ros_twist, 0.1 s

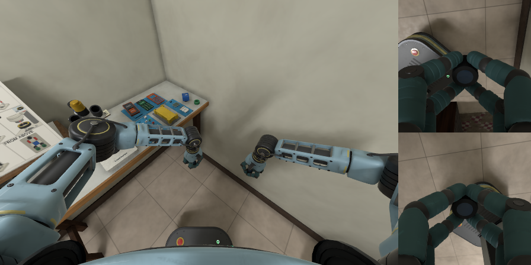R 412 -255 719, 1 0 -100, -74 -67 0, 0, tips 20 -5 130, 19 9 130, -19 9 130, -19 -9 130. L 456 28 716, -1 0 -100, 68 -73 -1, 4, tips 19 10 130, 19 -10 131, -19 -6 130, -19 7 131. Base. Head 0 50. Camera 131 -2 1354, 64 0 -77, 0 -100 0

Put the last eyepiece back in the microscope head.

right_twist: {linear: {x: 0.001, y: -0.002, z: 0.019}, angular: {x: 0.00, y: 0.00, z: 0.00}}
right_gripper: {position: 0.000}
right_thumb: {thumb_x: 0.000, thumb_y: 0.000, thumb_z: 0.000}
right_index: {index_x: 0.000, index_y: 0.000, index_z: 0.000}
right_middle: {middle_x: 0.000, middle_y: 0.000, middle_z: 0.000}
right_ring: {ring_x: 0.000, ring_y: 0.000, ring_z: 0.000}
left_twist: {linear: {x: -0.001, y: -0.003, z: 0.013}, angular: {x: 0.00, y: 0.00, z: 0.00}}
left_gripper: {position: 0.000}
left_thumb: {thumb_x: 0.000, thumb_y: 0.000, thumb_z: 0.000}
left_index: {index_x: 0.000, index_y: 0.000, index_z: 0.000}
left_middle: {middle_x: 0.000, middle_y: 0.000, middle_z: 0.000}
left_ring: {ring_x: 0.000, ring_y: 0.000, ring_z: 0.000}
cmd_vel: {linear: {x: 0.000, y: 0.000}, angular: {z: 0.00}}
head: {pan: 0.00, tilt: 0.00}
